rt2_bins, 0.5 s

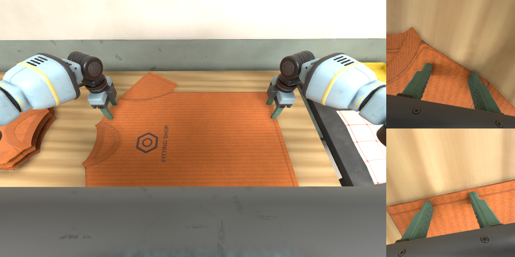R 594 -313 15, 0 -1 -100, -100 -1 1, 60. L 591 320 17, 0 1 -100, 100 0 0, 60. Base. Head 0 57. Camera 143 0 572, 54 0 -84, 0 -100 0

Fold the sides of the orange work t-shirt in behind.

0 128 128 127 128 128 128 115 128 128 125 128 128 128 116 128 128 128 128 128
